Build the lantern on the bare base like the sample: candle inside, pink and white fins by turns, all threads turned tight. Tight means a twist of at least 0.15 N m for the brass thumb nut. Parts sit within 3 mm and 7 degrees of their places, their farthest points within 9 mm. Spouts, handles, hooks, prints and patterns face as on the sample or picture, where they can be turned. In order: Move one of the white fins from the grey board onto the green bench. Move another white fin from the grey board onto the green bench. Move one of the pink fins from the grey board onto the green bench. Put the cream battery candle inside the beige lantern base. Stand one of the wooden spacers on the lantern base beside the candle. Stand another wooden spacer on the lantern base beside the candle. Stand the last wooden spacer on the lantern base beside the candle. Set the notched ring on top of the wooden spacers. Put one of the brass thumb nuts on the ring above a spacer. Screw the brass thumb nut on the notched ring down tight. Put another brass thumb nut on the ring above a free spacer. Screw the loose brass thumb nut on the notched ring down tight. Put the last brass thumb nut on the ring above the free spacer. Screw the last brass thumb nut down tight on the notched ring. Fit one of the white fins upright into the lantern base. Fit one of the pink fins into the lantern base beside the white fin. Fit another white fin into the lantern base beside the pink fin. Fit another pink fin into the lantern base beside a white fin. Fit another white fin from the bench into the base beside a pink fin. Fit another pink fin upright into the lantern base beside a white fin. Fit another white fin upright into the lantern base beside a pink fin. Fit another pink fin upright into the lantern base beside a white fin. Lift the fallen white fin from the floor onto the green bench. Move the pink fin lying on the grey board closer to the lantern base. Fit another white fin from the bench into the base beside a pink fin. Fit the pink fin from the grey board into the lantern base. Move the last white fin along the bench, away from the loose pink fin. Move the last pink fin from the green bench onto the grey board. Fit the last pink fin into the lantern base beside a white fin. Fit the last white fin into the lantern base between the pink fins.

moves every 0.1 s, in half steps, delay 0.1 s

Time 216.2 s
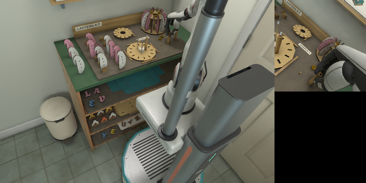C549 R567686554496600504436495577005t522554676i533581678m509580678r486557591l470556583e575568445

Rt501512496i499493497m499494497r500500496l501501496
Rr500500496l501501496
Rr500500496
Rr500501496l500501497
Rr500501496l500501497
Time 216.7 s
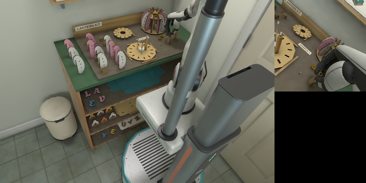C549 R567686554496600504436495577003t521555676i534580677m508579677r486557585l470557577e575568445

R501496498
R501486498i498493498r499501496l500501497
R501474498
R499456498
R495444497r500502499l500501499
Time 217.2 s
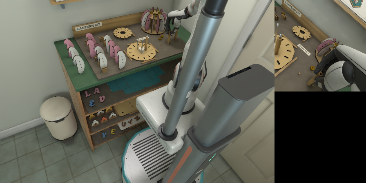C549 R567681554496600504436494577004t521555676i533580678m508579677r486558581l469559573e574566442

R474438489500494500500
R448436478500488500500
R424438467500484500500r499502499
R409442459500484500500
R400446455499484502500
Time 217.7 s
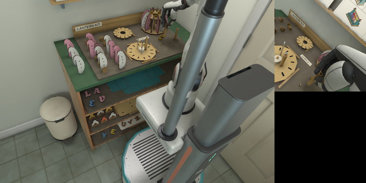C549 R552665548496600504429494570004t521555676i533580678m508579677r485561580l469560573e569562431

R400448457498484501500
R400450457498484501500
R400454457499484502500
R398456456499484502500
R402462457499484502500
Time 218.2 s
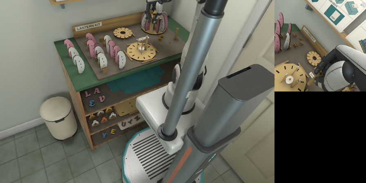C549 R525652536496600504419495559004t521555676i533580678m508579677r485561579l469560572e564559419

R422480465498484501500
R441498474497486503500
R468518487499492504500
R491526495
R501518498
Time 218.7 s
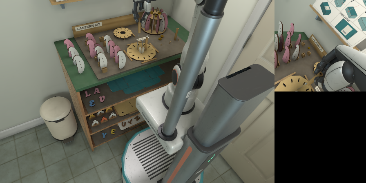C549 R512652530495600503414495551004t521555676i533580678m508579677r485561579l469560572e563559418

hold
hold
hold
R504502499497498505500
R506506500495498509500
R504508501498500508500
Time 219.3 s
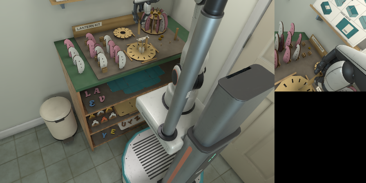C549 R512654530492600501414493551004t521555676i533580678m508579677r485561579l469560572e563560420

R501508498i499492497m500495499
R501510498
R502510499
hold
hold
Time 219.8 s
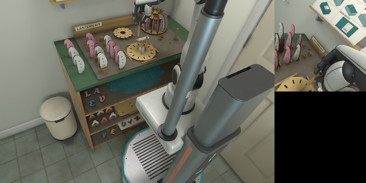C549 R512656530490600501414491551003t521555676i534580678m508579678r485561579l469560572e563560421

hold
R501512498
R501528498
R501544498
R501560498
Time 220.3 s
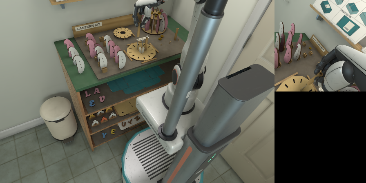C549 R512659530490599501414491551002t521555676i534580678m508578678r485561579l469560572e563560423

R501572498498500499500
R502576499i497490497m501498499
R502568499
R501558498
R501548498
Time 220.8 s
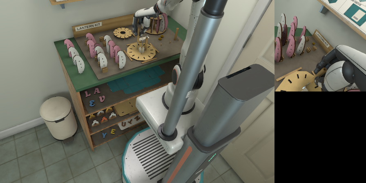C549 R512677530490600500414492551001t521556675i534581678m509576677r485561579l469560572e562562432

R501536498
R501516498
hold
R501498498t503510497m500499499
hold
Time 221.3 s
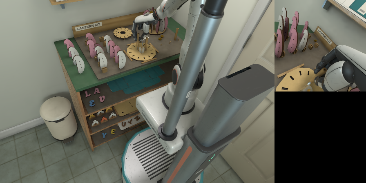C549 R512684530490600500414491551001t521556675i534581678m509576677r485561579l469560572e561563434

R501500498
R501506498
R501514498
R501522498
R501524498
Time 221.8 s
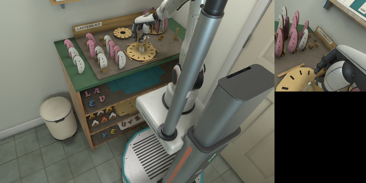C549 R512686530490600500414491551002t521556675i534581678m509576677r485561579l469560572e561564436

R502520499
R502516499
R501510498
hold
hold
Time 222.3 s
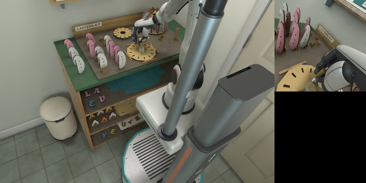C549 R512691530490600500414491551002t521556675i534581678m509576677r485561579l469560572e561564438

hold
Rt502505499i499495498m500499500
Rt501500500i500499500m500499500
Rt500499500i500501500m500501500
Rt500498500i500502500m500502500
Rt500498500i499502500m500503500
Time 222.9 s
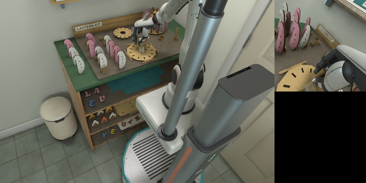C549 R512691530490600500414491551004t521554676i535582679m508577677r485561579l469560572e561564438

Rt500497500i499502500m500504500
Rt500493500i499506499m500510500r500497504l501497503
Rt500493500m501511500r501496505l500498504
Rt500495501i500503500m500507501r500497509l501497508
Rr500499506l501499505
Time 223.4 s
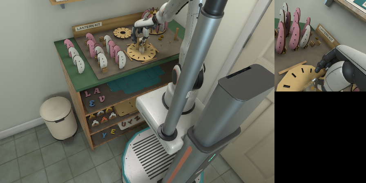C549 R512691530490600500414491551021t521547676i534589678m509588677r486558584l469557576e561564438

R502492501t501499501m500499501
R502480501r500500503l500500502
R501462498r500500503l500500502
R501444498r500500503l500500502
R501434498r500500503l501500502
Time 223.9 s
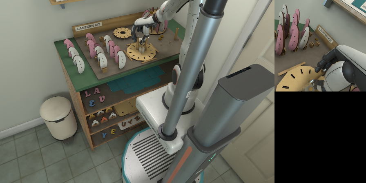C549 R512685530490599500414491551022t522545677i534588678m509588678r486557591l469556582e561563434

R501432498l501500502
R513438507t500495500i500505500m500505500r500500502
R533446523501500498500l501499501
R558462538
R582480549
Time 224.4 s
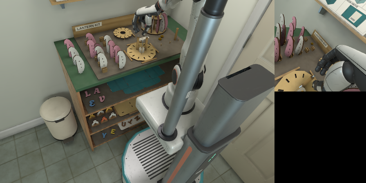C549 R517669533491600501414491551030t521541677i534593678m509592678r486557594l470556584e563561429

R597498557501500498500
R602506558
R601510556
R602512554501500498500
R602514554501500496500
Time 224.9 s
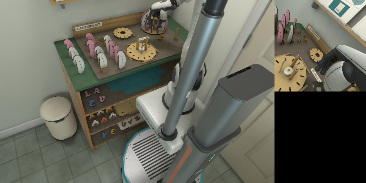C549 R543669549491600501414492551032t521540677i534593678m509593678r486557594l470555584e570567443

R600514553501500496500
R600516553
R602516554503500497500
R596514550
R585512545
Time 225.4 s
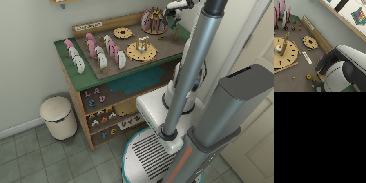C549 R570674564493600502414493550032t521540677i534593678m509593678r486557594l470555584e581577459

R567510536
R544506522501500496500
R522500510
hold
hold
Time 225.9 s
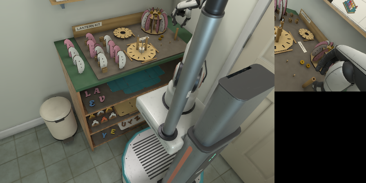C549 R584676572494600502414494550032t521540677i534593678m509593678r486557594l470555584e586584465

hold
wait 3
R499496498
hold
hold
R499498498
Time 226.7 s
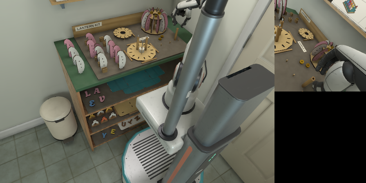C549 R583676572494600502414494550032t521540677i534593678m509593678r486557594l470555584e586583464

hold
R499504496t500503500i500499500
R500514492502502501500t500507498i500497499m500498499r500500499l500500499
R501524488t500504500i500497500m500498500r500501500l500500501
R501534488t500503500i500498500m500499500r500500499l500500501
R498536493t500506498i499497499m500497499r500500497l500501498
R499532496t500499500i500498500m500498500r500499500l501500500
